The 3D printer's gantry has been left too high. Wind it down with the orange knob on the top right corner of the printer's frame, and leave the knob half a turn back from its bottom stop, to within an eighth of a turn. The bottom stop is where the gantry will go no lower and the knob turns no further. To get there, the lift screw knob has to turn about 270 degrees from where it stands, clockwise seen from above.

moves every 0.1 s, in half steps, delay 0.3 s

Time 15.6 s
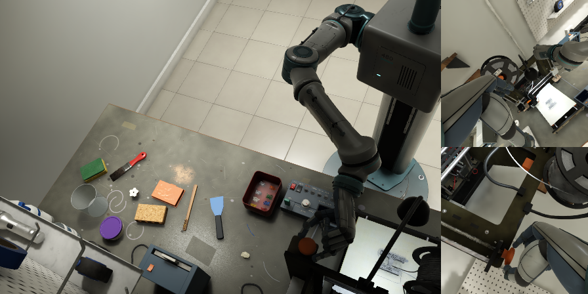C558 R505713306416526453547495412024t514516621i515578623m507533574r492529569l483530560e510713431 L594677335500600500554500584093t515510622i521397619m504395623r487394619l472398598e663695359

R494498504500448500500m500501503r499501504l500501505e470534524
R492498503500454498500m500501503r500501502
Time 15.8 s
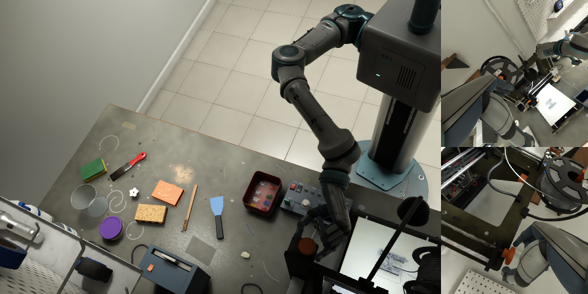C558 R505713306424526440561495421026t515515622i515578623m507534578r492530571l483530563e506715434 L593677335500600500554500584093t515510622i521397619m504395623r487394619l472398598e663695359

R488500501500458498500r500500501l500501502
R488498501500458500500l500501502
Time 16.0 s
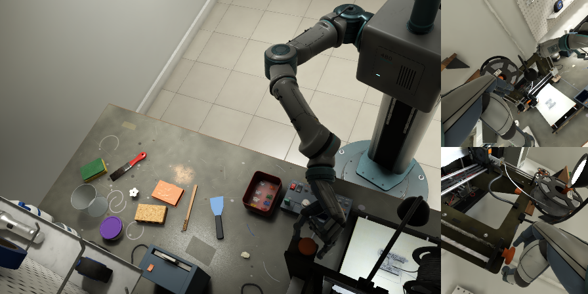C558 R505713306441526424578496438026t515516622i515579623m506535583r491531577l482531568e500719439 L594677335500600500554500584093t515510622i521397619m504395623r487394619l472398598e663695359

R492500501500454500500m500500502
R494502498500448500500
